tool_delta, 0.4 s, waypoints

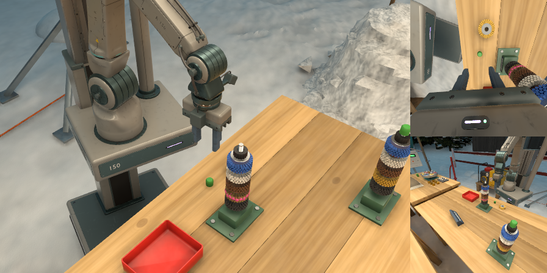R 7 706 775, 1 100 0, 81 -1 -59, 47. Camera 869, 0 67 75, 100 0 0

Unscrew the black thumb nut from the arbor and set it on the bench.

R484534404501500558500
